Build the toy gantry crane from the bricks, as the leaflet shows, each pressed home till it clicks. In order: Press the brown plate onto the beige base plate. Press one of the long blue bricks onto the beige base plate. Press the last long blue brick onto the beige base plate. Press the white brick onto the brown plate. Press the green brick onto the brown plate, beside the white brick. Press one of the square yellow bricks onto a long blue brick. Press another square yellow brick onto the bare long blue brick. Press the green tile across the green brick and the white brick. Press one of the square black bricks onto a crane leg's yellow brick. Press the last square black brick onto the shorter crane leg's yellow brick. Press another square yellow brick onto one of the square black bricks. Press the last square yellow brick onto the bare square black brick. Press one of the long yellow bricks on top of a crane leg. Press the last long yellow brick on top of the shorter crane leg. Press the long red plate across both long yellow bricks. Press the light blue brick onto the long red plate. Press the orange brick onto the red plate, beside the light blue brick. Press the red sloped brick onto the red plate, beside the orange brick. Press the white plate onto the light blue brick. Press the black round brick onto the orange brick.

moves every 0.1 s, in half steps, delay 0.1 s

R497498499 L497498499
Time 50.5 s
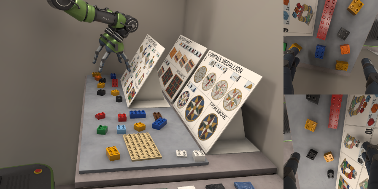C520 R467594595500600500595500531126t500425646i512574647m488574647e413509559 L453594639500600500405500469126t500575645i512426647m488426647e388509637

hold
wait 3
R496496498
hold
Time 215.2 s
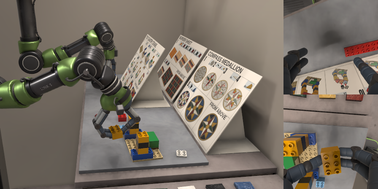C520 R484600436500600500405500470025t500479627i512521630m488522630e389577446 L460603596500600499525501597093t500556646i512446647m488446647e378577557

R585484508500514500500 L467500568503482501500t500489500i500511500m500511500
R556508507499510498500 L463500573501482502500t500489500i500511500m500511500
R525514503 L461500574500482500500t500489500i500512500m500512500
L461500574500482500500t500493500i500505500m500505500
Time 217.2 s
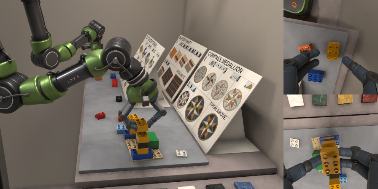C520 R501596437501600499402500480025t500478628i512520630m488521629e404573444 L434607653501600500477501597047t500533645i512469647m488468647e389576570

hold
hold
hold
hold
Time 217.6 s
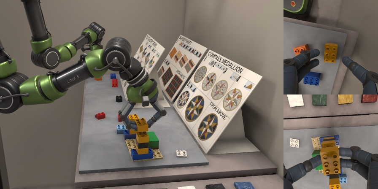C520 R501596437501600499402500480025t500478628i512520630m488521629e404573444 L434609654500600500475500597047t500533645i512469647m488468647e389576570

hold
R502508499499498503500 L494520499t500495500i500505500m500505500
R503518498497496507500 L491540496
R503520498 L491546496t500495500i500505500m500505500
R501516497 L496536498t500495500i500505500m500505500
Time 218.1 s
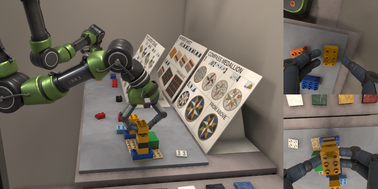C520 R502598437498600498402498479025t500478628i512520630m488521629e405573444 L433613654500600500475500597039t500529645i512472647m488472647e388576569

R497508499501500502500 Lt500495500i500505500m500505500
R496506500 L497508499t500495500i500505500m500505500
R496514500 Lt500495500i500505500m500505500
R494526499 Lt500499500i500505500m500506500
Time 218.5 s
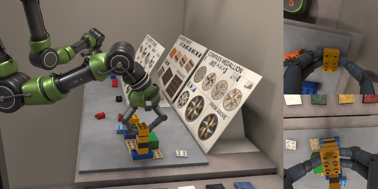C520 R502600437497600498402497478025t500478628i512520630m488521629e406573444 L433617654500600500475500597029t500524646i512477647m488477647e387576568

R494528499 Lt500494498i500505498m500505498
Lt500481492i500514494m500514494
R497512499t500520488i500484493m500486494 Lt500469484i500522490m500522490
R499502498 Lt500468484i500525490m500525490
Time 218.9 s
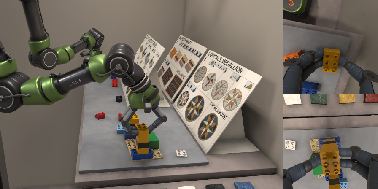C520 R502601437498600498402498478025t500478628i512520629m488520629e405573444 L432617654500600500475500597026t500522645i512479646m488479646e387576568

R499500498 Li500525490m500525490
R497500499
Lt500471486
hold
hold
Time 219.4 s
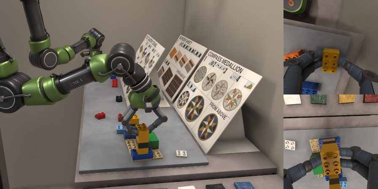C520 R502601437497600498402497478025t500479627i512520630m488521629e406573444 L433617654500600500475500597025t500521644i512479646m488479646e387576568

R497500499t500510495i500491497m500492497 L500480496499502498500
R497498499t500501500i500499500m500499500 L503464489499504498500
R497496499t500499500i500501500m500501500 L512450462500512500500
R499494498t500498500i500502500m500502500 L522450430500520500500
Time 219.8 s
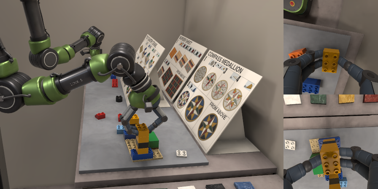C520 R502600437497600498402497478027t500477628i512521630m488522630e406573444 L433613653500600500476500597025t500521644i512479646m488479646e387576568

R499480498t500497500i500503500m500503500 L535460391500528500500
R498466497500496500500t500495500i500506500m500505500 L544470366499532498500
R500460493499482503500t500495501 L548478354497534499500
R504466488499466506500t500497501 L549480349497536499500
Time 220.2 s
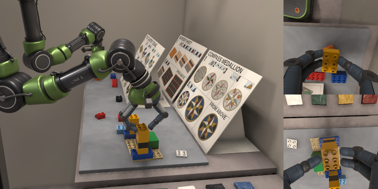C520 R502597437497600498403496477035t500473628i512526630m488526630e406573444 L439607634500600500493500600025t500521644i512479646m488479646e383577561

R510476478497448511500m500502501 L549482349497536499500
R512486466495434515500 L551482348497536499500
R514494458493424516500 L552482349497536499500
R515500453493420516500 L552482349497536499500
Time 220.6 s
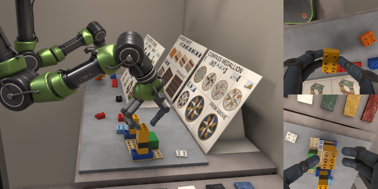C520 R503593433491599494416489448040t500471629i512528630m488528631e414570441 L448603608500600500514500599025t500521644i512479646m488479646e374577554

R515504453491420515500 L549484349496536498500
R515506453490420514500 L549482349496536498500
R515510455486418511500 L550482350496536498500
R519510455485418507500 L552482349497536499500
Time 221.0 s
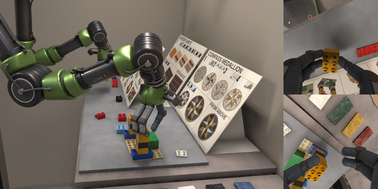C520 R506594424488598483452479415040t500471629i512528630m488528631e424565437 L457600581500600500536500593025t500521644i512479646m488479646e370577556

R534512453480420498500 L552482349496536500500
R549510450476422489500 L551482348496534500500
R553510448473424484500 L551482348496536500500
R550506448472424482500 L553482347497536499500
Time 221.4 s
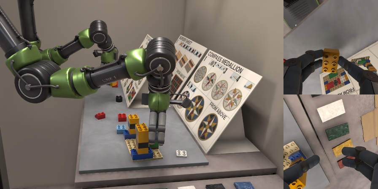C520 R513596415501595467496467406040t500471629i512528630m488528631e430561435 L465597555500600499555501584025t500521644i512479646m488479646e378577558

R538506448469424484500 L553482347497536499500
R529504449468424487500 L551482348496536500500
R519504451469424491500 L552482349496536500500
R510502451471422495500 L552480349496536500500
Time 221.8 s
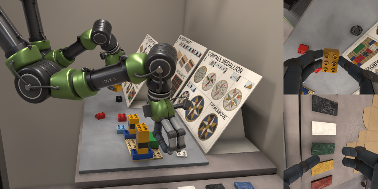C520 R520598405527586457533450420040t500471629i512528630m488528631e430561435 L474594528499600498572502570025t500521644i512479646m488479646e391576553

R499504453471420499500 L554480348497536499500
R488508455475420502500 L551480348497536499500
R480514461480422506500 L551480348497536499500i500526489m500526489
R473516465486428508500 L552480349497536499500
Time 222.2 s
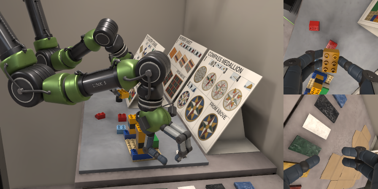C520 R521599396549579464567439458040t500471629i512528630m488528631e424564433 L484591498498600498586503550025t500521644i512479646m488479646e407571537

R471518473492438510500 L551482355497534499500
R473514479495450508500 L547486364497532499500
R482510490499470506500 L539498388497526499500
L530508415497522499500
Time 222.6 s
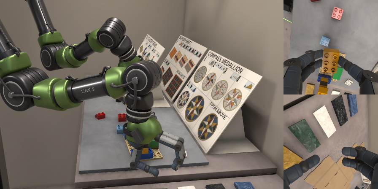C520 R517602392555581477579441483040t500471629i512528630m488528631e421565432 L491589476497600498594503534025t500521644i512479646m488479646e415565527

L519516451497514499500
R498496504 L510518475497510499500
hold
L499506498
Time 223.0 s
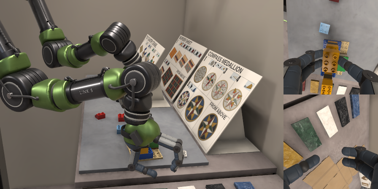C520 R516602392555581479580442485040t500471629i512528630m488528631e421566431 L495592467497600498597504526025t500521644i512479646m488479646e419560521

L498502501499500498500
L498500501
hold
hold
hold
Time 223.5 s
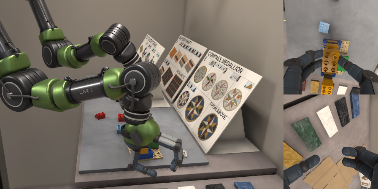C520 R516602392555581479580442485040t500471629i512528630m488528631e421566431 L495592467497600497597503526025t500521644i512479646m488479646e419560521

L498498504
R499496503 Lt500472487
L498498504
hold
R498498504
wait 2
L499508503503502501500
L499516503
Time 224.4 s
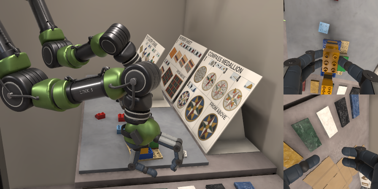C520 R516602392555581479580442485040t500471629i512528630m488528631e421566431 L495592467497600497597503526025t500521644i512479646m488479646e419561521

L499518503503504501500
L498514501
L497508502
L497506502
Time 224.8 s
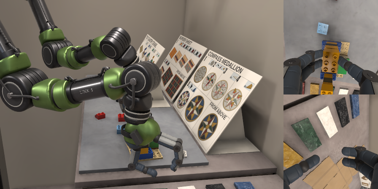C520 R516602392555581479580442485040t500471629i512528630m488528631e421566431 L495595467497600499597503524025t500521644i512479646m488479646e418561521

L496514505
L496524505
L496528505
hold
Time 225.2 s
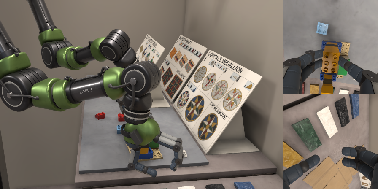C520 R516602392555581479580442485040t500471629i512528630m488528631e421566431 L495597467497600499597503524025t500521644i512479646m488479646e418561522

L498512504t500470485i500525490m500525490
L499502503
L499500503
hold
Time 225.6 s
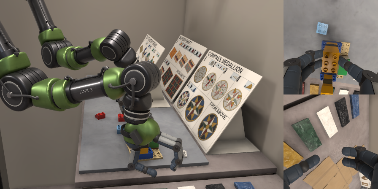C520 R516602392555581479580442485040t500471629i512528630m488528631e421566431 L495597467497600499597503524025t500521644i512479646m488479646e418561521

L497500502
R497496502
hold
Rt500504500i500496500m500496500 Lt500477490i500519493m500519493
Ri500495500m500495500 Lt500492497i500507498m500507498
R498496504500498500500t500504500m500495500 L497498502t500501500i500499500m500499500
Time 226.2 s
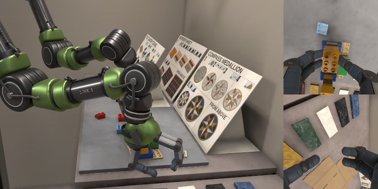C520 R516602392555581479580442485039t500472629i512528630m488528631e421566431 L495596467497600499597503524025t500521644i512479646m488479646e418561521

R502492518499488498500t500504500i500495500m500495500 L497496502t500502500i500498500m500498500
R507486538496476498500t500504500i500495500m500495500 L499492503t500503500i500497500m500497500
R512478568492460495500t500504500i500495500m500495500 L499480503t500503500i500496500m500496500
R515472595489446497500t500504500i500495500m500495500 L497464507500498500500t500509501i500492500m500492500
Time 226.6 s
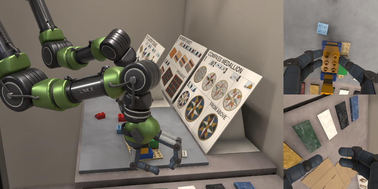C520 R517601396557580483581441493026t500477629i512521630m488521631e420566433 L495596467497600499597503524031t500524644i512476646m488476646e418561521

R514468621486432500500t500504501i500495501m500495500 L490456532500496500500t500507501
R512468636480424503500t500504501i500495500m500495500 L480458567500494500500t500506501
R507470647477420505500t500505500i500495500m500495500 L472478605500490500500
R501472653474420507500t500505500i500495500m500495500 L464498631502488499500
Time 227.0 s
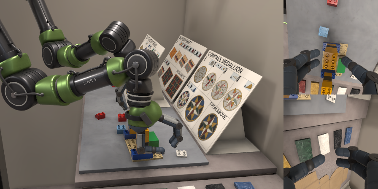C520 R520596414560580497577442525017t500481630i512516631m488516631e419567438 L494590472497600499597503526045t500531645i512469646m488469646e418562523

R495476654473420510500t500505500i500495500m500495500 L459514646502488499500
R489478656471422511500t500502499i500499499m500498499 L457520650502488499500
R482482655470424512500t500508496i500494497m500494497 L459520649502488499500
R475482655468426513500t500503499i500498499m500498499 L459520649502488499500
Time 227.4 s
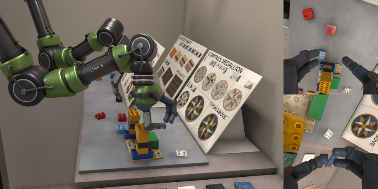C520 R520592441553584512557454568007t500487629i512511631m488511631e419568447 L488591496498600499595502532047t500532645i512468646m488468646e408570537

R467486655469430515500t500506497i500495498m500495498 L459520649502488499500
R462490654469432515500t500498502i500501501m500502501 L459522649502488499500
R452498650469436515500 L458522647502488499500
R445508646470440516500m500503502 L458522647502488499500
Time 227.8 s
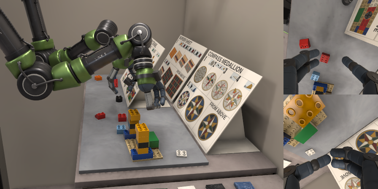C520 R515590468539591516525473593000t500492627i512508629m488507629e420567457 L481594522499600499592502539047t500532645i512468646m488468646e396575550

R435524633474446519500 L458520647502486499500
R430542615476454522500i500501501 L459520646502486499500
R433554577481466522500 L460520643502488499500
R442556543484476520500 L461520638502488499500
